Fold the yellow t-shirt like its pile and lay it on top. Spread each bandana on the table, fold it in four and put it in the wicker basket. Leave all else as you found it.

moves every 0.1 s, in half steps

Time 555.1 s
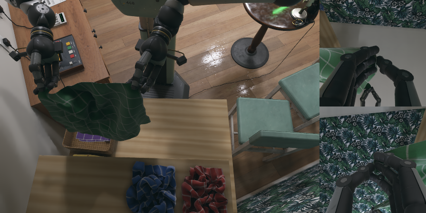C568 R421634317516508402500600508000t500495644i523511645m500509649r477496644e350637432 L486631317460509409496400492000t500513646i523503645m500498647r477503645e593610379

B494553539
B494552538
B495544532
B497531522
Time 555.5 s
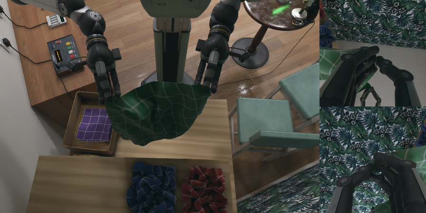C568 R467633309527509404497600508000t500495644i523511645m500509649r477496644e377637417 L532631317470508405499400492000t500513646i523503645m500498647r477503645e624610390

B498515512
hold
hold
hold
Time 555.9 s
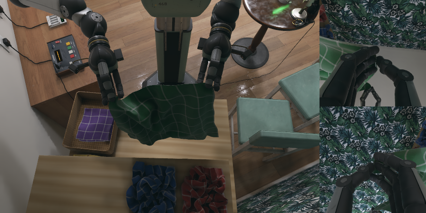C568 R469634309529508405498600508000t500495644i523511645m500509649r477496644e382637415 L533631318472509404497400492000t500513646i523503645m500498647r477503645e628609392

hold
hold
hold
hold
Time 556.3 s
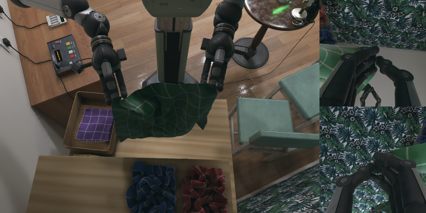C568 R472633309529508405498600508000t500495644i523511645m500509649r477496644e382637414 L536631318472508404498400492000t500513646i523503645m500498647r477503645e630610392

hold
hold
hold
hold
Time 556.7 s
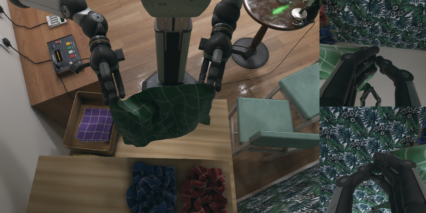C568 R470633309529508405498600508000t500495644i523511645m500509649r477496644e382637414 L535631318472509404498400492000t500513646i523503645m500498647r477503645e629610392

hold
R506502504 L508502504
R504506504502500500500 L510506502502500500500
R502512504 L512510498
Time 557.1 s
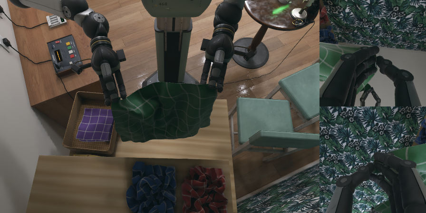C568 R471634309529509405498600509000t500495644i523511645m500509649r477496644e382637414 L536632317472509404498400491000t500513646i523503645m500498647r477503645e630611392

R502514502502502502500 L514514498502500498500
R502520502504502502500 L516518496504500498500
R504524502504500502500 L520518496504500500500
R504526502504502502500 L524522494504500500500
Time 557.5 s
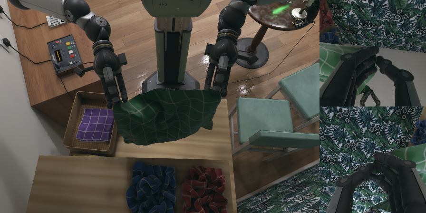C568 R471640309528512405497599512000t500495644i523511645m500509649r477496644e382638413 L540637315472512405497401488000t500513646i523503645m500498647r477503645e634615393

R504528502506502502500 L524526494504500498500
R504534502506502502500 L526530492506500498500
R502538502508502502500 L528534492506502498500
R502542500508502502500 L528536490506502498500
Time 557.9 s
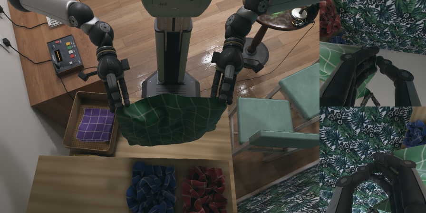C568 R472648309526518405496598517000t500495644i523511645m500509649r477496644e383639412 L546644313472517405495401484000t500513646i523503645m500498647r477503645e640622396

R502542500508502502500 L528538490508500498500
R500544500508502502500 L528540488508500498500e520524514
R500544500508502502500 L526540488508500498500
R502542500508502502500e506502490 L522542488506500498500
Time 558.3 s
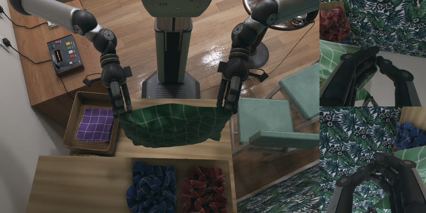C568 R472658308524524406495597523000t500495644i523511645m500509649r477496644e383642410 L552653309473523407493403478000t500513646i523503645m500498647r477503645e645628399

R502544498508502504500 L520544488508500498500
R500544498508502504500 L520544488508500498500
R500544498508502502500 L516542488506502498500
R500542496508502502500 L512542488506500498500
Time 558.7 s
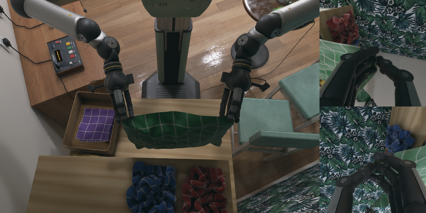C568 R472669307522530407493595529000t500495644i523511645m500509649r477496644e384643408 L555664306473528408492404473000t500514646i523503645m500498647r477503645e648633400

R500542496508502502500 L510542488508500498500
R498544496508500502500 L508544488508500498500
R498542494506500502500 L506544488508500498500
R498540492506500502500 L504544490508500498500e496508492
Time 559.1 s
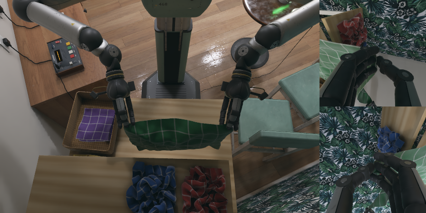C568 R472679305521536409492593535000t500495644i523511645m500509649r477496644e385646406 L557674302473535410490406467000t500514646i523503645m500498647r477503645e647637398

R498542490506500502500 L506546488506500498500e494510488
R496542490506500502500 L506546488506500498500e494512488
R496542488506500502500 L506546488508500498500
R496538488506500500500e506506488 L504544488508500498500
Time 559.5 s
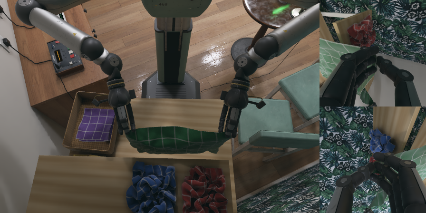C568 R471689302521540411491592539000t500495644i523511645m500509649r477496644e386649404 L558685299474540412488408462000t500514646i523503645m500498647r477503645e646639396

R496536488506500500500 L504542490506500498500
R496532490506500502500 L502538492506500498500
R496530490506500502500 L502534492
R496524492 L502528494504500500500
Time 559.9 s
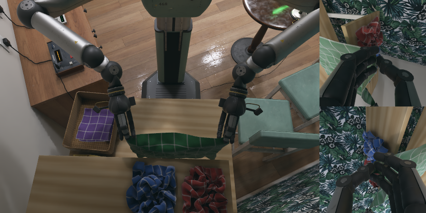C568 R470696299521544413490590543000t500495644i523511645m500509649r477496644e387650402 L559694296475544414487410458000t500513646i523503645m500498647r477503645e645642393

R496522492504500500500 L502526496504500498500
R496518494 L500522496504500498500
R498514496502500502500 L500520496
R498512498 L500514498502500500500
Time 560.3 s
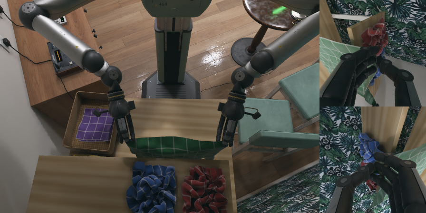C568 R469701297520546414489589545000t500495644i523511645m500509649r477496644e388651401 L559699295475546415487411456000t500513646i523503645m500498647r477503645e644644392

R500508498502500500500 L500510500
R500504500
L500500502
hold
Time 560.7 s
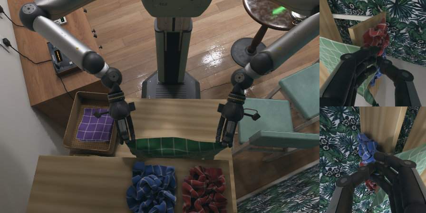C568 R469702297521547414489588546000t500495644i523511645m500509649r477496644e388652400 L559700294475547415487412455000t500513646i523503645m500498647r477503645e643644391

hold
hold
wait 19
R498502500 L502502500
R498506498 L502506498502500500500
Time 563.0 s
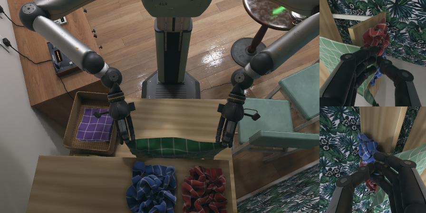C568 R469702297520547414490588546000t500495644i523511645m500509649r477496644e388652400 L559700294475547415487412455000t500513646i523503645m500498647r477503645e643644391

R500510496500502500500 L502510496502498500500
R500514494 L502512494
R498518494502504502500 L502516494500496500500
R498520494 L502516494500496500500
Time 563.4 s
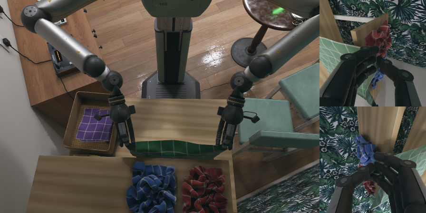C568 R468706295519548414490588547000t500495644i523511645m500509649r477496644e389653399 L559703292477548415488412454000t500513646i523503645m500498647r477503645e642646390

R498522494500504500500 L502520496502496498500
R498526494502506500500 L502524496502496498500e486502486
R498528494502506500500 L502526496502494500500
R498532496502506500500e514508484 L500528496502494500500
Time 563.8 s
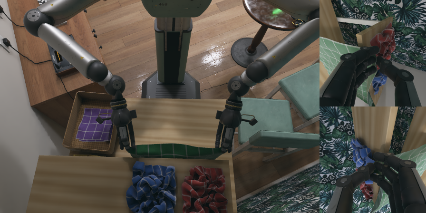C568 R468711293516549414491587548000t500495644i523511645m500509649r477496644e391656396 L560708291479549415488413453000t500513646i523503645m500498647r477503645e640647387

R498534500e512506488 L500532498502496500500
R500534500502504500500e510514488 L502534502502496500500
R500536506e510518492 L500536506
R500536510502502502500 L500536510502498498500
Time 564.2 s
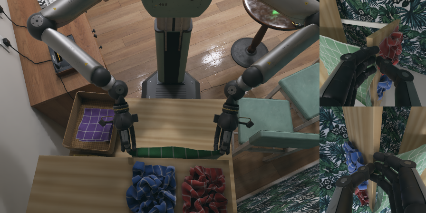C568 R468720293513550415493586550000t500495644i523511645m500509649r477496644e393658394 L560717290482550415490414451000t500513646i523503645m500498647r477503645e638650385

R500534514504500502500 L500534516504500498500
R500532520 L500532522
R500532530504500500500 L502532530504500500500
R501530538 L503528538
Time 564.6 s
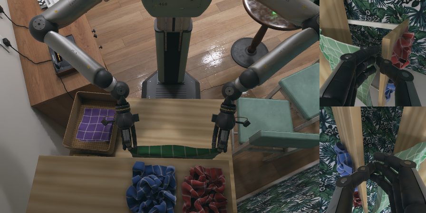C568 R468728297512553416492585552000t500495644i523511645m500509649r477496644e393661395 L560725294483553417489415448000t500513646i523503645m500498647r477503645e638653385

R501528542504500500500 L501528542504500500500
R501530542504500500500 L501530542504500500500
R503530540504500502500 L501530540504500498500
R501534540506500502500 L501532540506500498500
